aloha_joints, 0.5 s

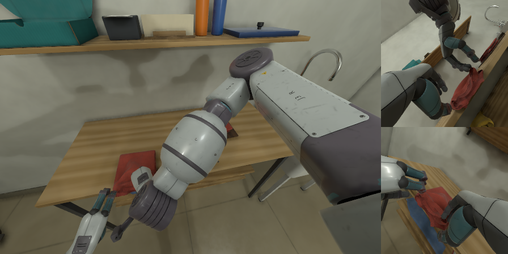R joints 121 16 -122 138 -153 89 -64, 468 85 59, 16 -2 -99, 94 31 14, 35, tips 22 30 153, 30 85 154, 6 86 154. L joints 42 78 -81 138 -83 -65 103, 461 233 53, 86 -4 -50, -44 41 -80, 34, tips 21 -31 153, 30 -85 154, 6 -85 155. Torso joints 434. Base. Camera 217 -23 594, 71 -20 -68, -27 -96 0
[0.740, 1.362, -1.420, 2.408, -1.448, -1.137, 1.795, 0.29, 0.021, -0.031, 0.153, 0.030, -0.085, 0.154, 0.006, -0.085, 0.155, 2.117, 0.271, -2.131, 2.416, -2.672, 1.547, -1.117, 0.29, 0.022, 0.030, 0.153, 0.030, 0.085, 0.154, 0.006, 0.086, 0.154, 0.434, 0.000, 0.000, 0.000]

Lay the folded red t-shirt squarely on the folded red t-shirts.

[0.770, 1.344, -1.387, 2.383, -1.402, -1.097, 1.797, 0.29, 0.022, -0.030, 0.153, 0.030, -0.085, 0.154, 0.006, -0.086, 0.155, 2.133, 0.297, -2.129, 2.376, -2.667, 1.486, -1.153, 0.29, 0.022, 0.031, 0.153, 0.030, 0.085, 0.154, 0.006, 0.086, 0.154, 0.434, -0.024, 0.000, 0.000]
